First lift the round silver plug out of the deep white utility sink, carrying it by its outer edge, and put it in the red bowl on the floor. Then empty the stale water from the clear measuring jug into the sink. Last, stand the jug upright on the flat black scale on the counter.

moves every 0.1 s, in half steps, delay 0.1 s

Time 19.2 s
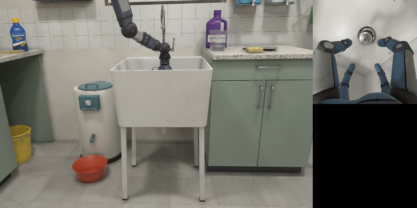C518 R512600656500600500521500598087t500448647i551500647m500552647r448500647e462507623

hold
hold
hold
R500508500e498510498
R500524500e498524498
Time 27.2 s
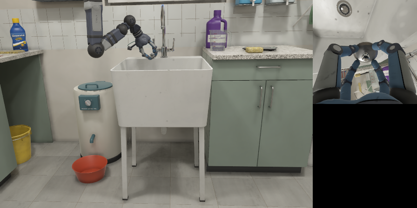C518 R488547667549582530544447572049t500469646i537498647m503534646r468501646e414533617

B474537501
B482528501
B490516500
hold
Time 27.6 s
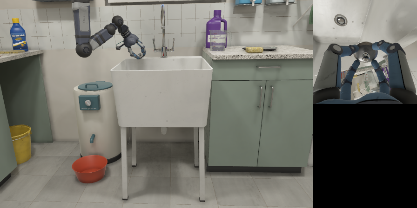C518 R472547675549582530544447572049t500469646i537498647m503534646r468501646e395533626

hold
hold
hold
hold
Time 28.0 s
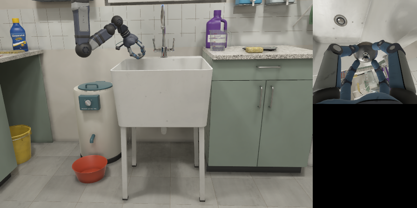C518 R472547674549582530544447572049t500469646i537498647m503534646r468501646e394533626

R492492521500494502500
R482482546500488504500
R470474569503482506500
R455472582503478508500
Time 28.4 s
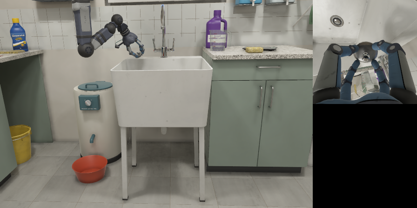C518 R469544681545583533541447575049t500469646i537498647m503534646r468501646e397533628

R442474586501476508500
R433480580501474508500
R422488571503474510500
R413496564503474510500
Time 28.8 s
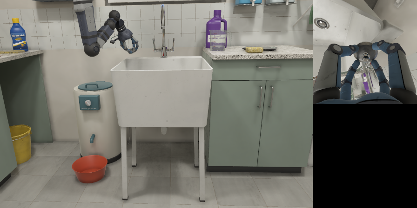C518 R456540699534584541530449580049t500469646i537498647m503534646r468501646e404533635

R406504553501474510500
R403512541501476508500
R400524525503476508500
R399534513503476508500
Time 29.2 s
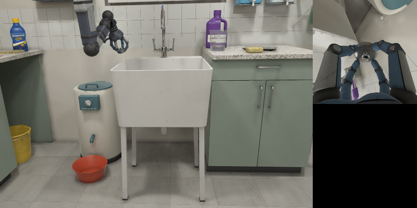C518 R435541709522586547518450584049t500469646i537498647m503534646r468501646e403533636

R401544499503478508500
R404550487503480508500
R411558472503480508500
R420564465503480508500
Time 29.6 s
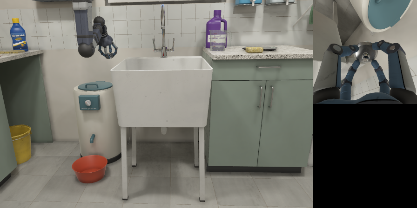C518 R414551709510586550508449586049t500469646i537498647m503534646r468501646e399533624

R428572456503482508500
R434574454501484508500
R439578449499482506500
R441580451496482504500
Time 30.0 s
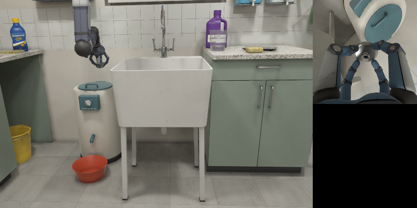C518 R399566700499586551499449586049t500469646i537498647m503534646r468501646e400530605

R445582451494480503500
R449584452492480503500
R453588452488478501500
R456588454486478499500
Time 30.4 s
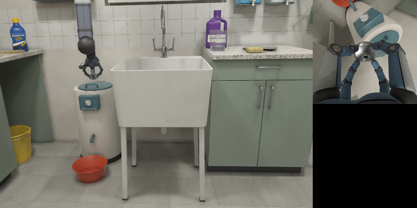C518 R388584689491588546487453587049t500469646i537498647m503534646r468501646e407526595

R460590457484478495500
R464592459481476494500
R466592461479474492500
R468594463477474492500
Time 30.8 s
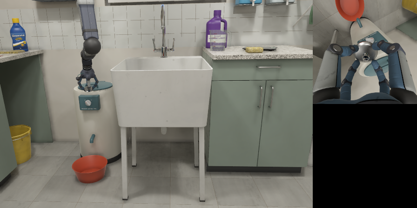C518 R380605680487594533470465589049t500469646i537498647m503534646r468501646e413527599

R471596467477474488500
R471596469475474486500
R473594470474472484500
R478590474476474484500
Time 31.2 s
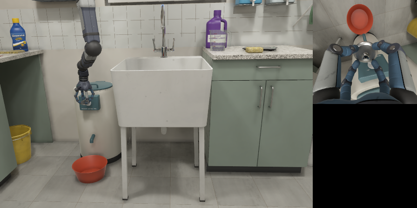C518 R374626672492599513450484585049t500469646i537498647m503534646r468501646e411531612

R484568479481480488500
R489544485485486491500
R495522492
R500506498498498498500
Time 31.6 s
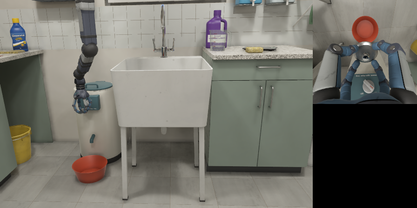C518 R370639668500600501438499579049t500469646i537498647m503534646r468501646e403533626

hold
hold
hold
R500502500
R500508500e500510500
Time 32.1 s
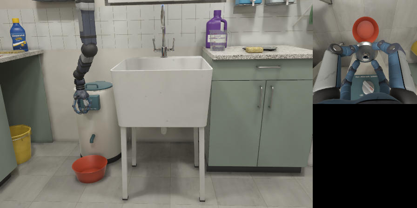C518 R370639668500600500438500578049t500469646i537498647m503534646r468501646e402533627

R500518500e500520500
R500528500e500530500
R500538500e498536502
R500546502e496540504
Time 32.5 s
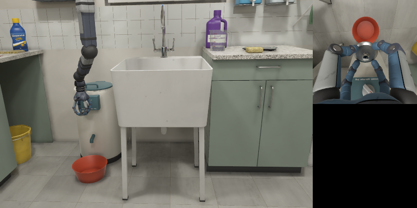C518 R371643668500600500438500579049t500469646i537498647m503534646r468501646e402537628

R500550500e495542507
R500544500e498542502
R500540500e500542500
R500540500e502542498
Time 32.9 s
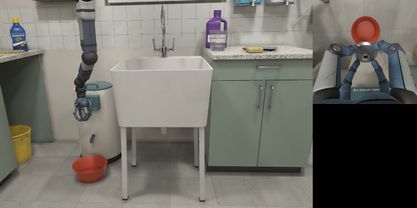C518 R370654668500600500438500579049t500469646i537498647m503534646r468501646e401546629

R500544500e500542500
R500542498e500542500
R500540500e500540500
R500538500e502540498
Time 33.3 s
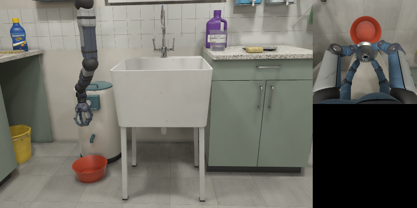C518 R370663668500600500438500579049t500469646i537498647m503534646r468501646e401555629

R500540500e500540500
R500540500e500540500
R500540500e500540500
R500538500e502540498
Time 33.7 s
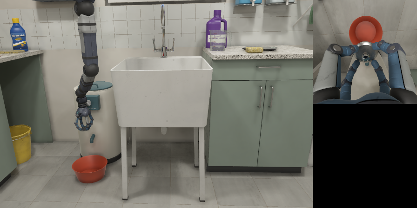C518 R370672668500600500438500579049t500469646i537498647m503534646r468501646e401564629

R500540500e500540500
R500540500e500540500
R500540500e500540500
R500538500e502540498
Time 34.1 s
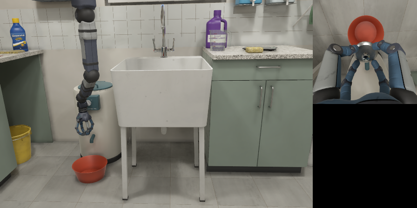C518 R370681668500600500438500579049t500469646i537498647m503534646r468501646e401573629

R500538500e502542498
R500540500e500542498
R500542500e500542500
R500540500e500542498
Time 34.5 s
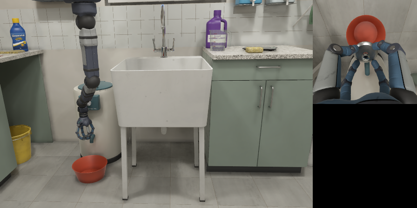C518 R370689668500600500438500579049t500469646i537498647m503534646r468501646e401582629

R500534500e504542496
R502524500e507536491
R500514500e504522496
Re500508500
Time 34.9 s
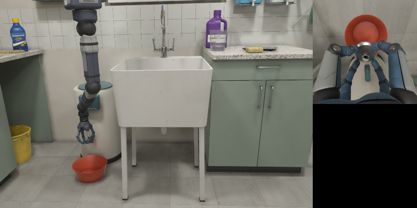C518 R371697668500600500438500579049t500469646i537498647m503534646r468501646e402590628

hold
hold
hold
R500504500
R500512500e500512500
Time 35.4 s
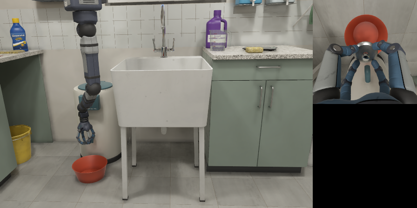C518 R370697668500600500438500579049t500469646i537498647m503534646r468501646e402591627

R500522500e500524500
R500530500e500534498
R500538500e500538500
R500548500e496542504
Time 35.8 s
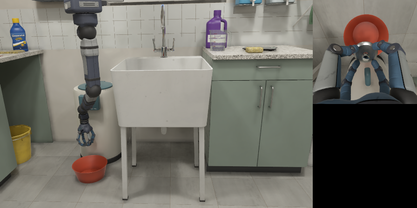C518 R370702668500600500438500579049t500469646i537498647m503534646r468501646e402596628

R500552500e493542509
R500546500e496540504
R500540500e500540500
R502540500e500540500
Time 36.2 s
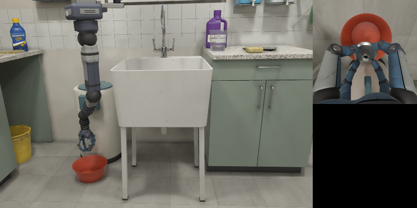C518 R370712668500600500438500579049t500469646i537498647m503534646r468501646e401604629

R500540500e500540500
R500540500e500540500
R500538500e502540498
R500540500e500540500
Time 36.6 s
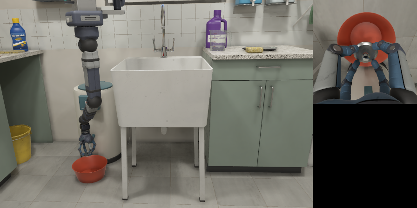C518 R370721668500600500438500579049t500469646i537498647m503534646r468501646e401613629

R500540500e500540500
R500538500e502540498
R500540500e500540500
R500540498e500540500
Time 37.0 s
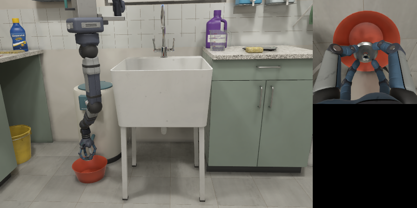C518 R370730668500600500438500579049t500469646i537498647m503534646r468501646e401622629

R500540500e500540500
R500540500e500540500
R500540500e500540500
R500538500e502540498
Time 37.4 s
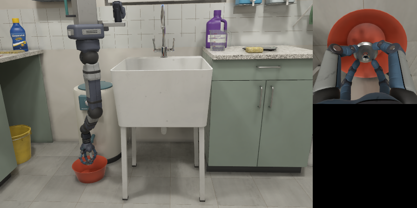C518 R370739668500600500438500579049t500469646i537498647m503534646r468501646e401631629

R500538500e502540498
R500540500e500540500
R500542500e500540500
R500540500e500542500
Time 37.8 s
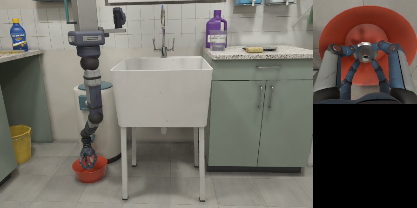C518 R370747668500600500438500579049t500469646i537498647m503534646r468501646e401639629

R500534500e504542496
R500524500e507538491
R500514500e505524493
hold
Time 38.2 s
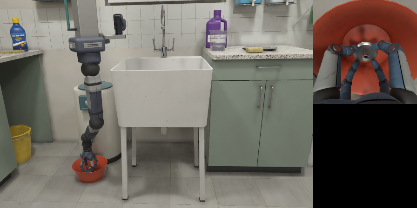C518 R370754668500600500438500579049t500469646i537498647m503534646r468501646e402648628

hold
R500516500
R500532500
R498538502
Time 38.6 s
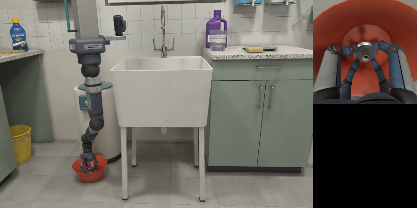C518 R371756667500600500438500579049t500469646i537498647m503534646r468501646e402649628

R498538502
R500536500
R502532500
R500524500
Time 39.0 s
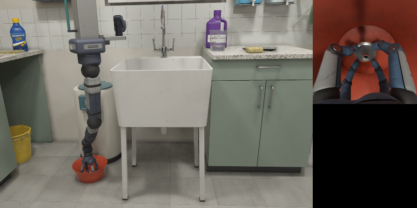C518 R370765668500600500438500579049t500469646i537498647m503534646r468501646e396649635

R500516500
hold
hold
hold
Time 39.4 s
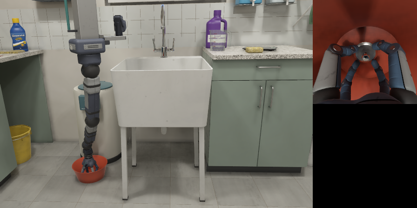C518 R370768668500600500438500579049t500469646i537498647m503534646r468501646e392648640

hold
hold
Rt500518492i467502485m497471487r527499487
Rt500506497i482502494m497486495r512499495
Rt500492500i501502499m497504500r494499500
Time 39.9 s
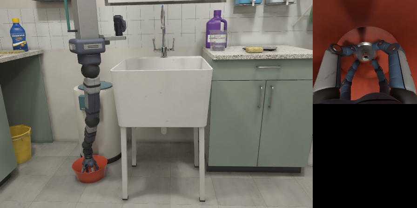C518 R371768668500600500438500579049t500468646i537498647m503534646r468501646e392648640

Rt500487501i508502500m498511501r487499501
Rt500485501i510502500m499513501r486500501
Rt500492501m500509501r490500501
Rt500498500i503500500m500503500r497500500
